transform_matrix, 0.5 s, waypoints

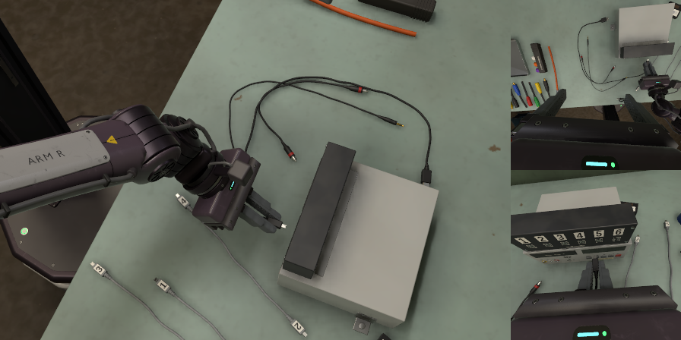R 580 -11 72, 70 12 -71, 16 -99 0, 10. L 536 238 364, 0 0 -100, 0 -100 0, 110. Camera 695 -256 849, -21 36 -91, 86 51 1
right matrix: 0.696 0.165 0.699 0.580 0.117 -0.986 0.116 -0.011 0.708 0.001 -0.706 0.072; gripper: 0.010
left matrix: 1.000 0.000 0.000 0.536 0.000 -1.000 -0.002 0.238 0.000 0.002 -1.000 0.364; gripper: 0.110

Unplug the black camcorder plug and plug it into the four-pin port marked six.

right matrix: 0.696 0.164 0.700 0.593 0.117 -0.986 0.115 -0.049 0.709 0.002 -0.705 0.097; gripper: 0.000
left matrix: 1.000 0.000 0.001 0.536 0.000 -1.000 -0.001 0.238 0.001 0.001 -1.000 0.364
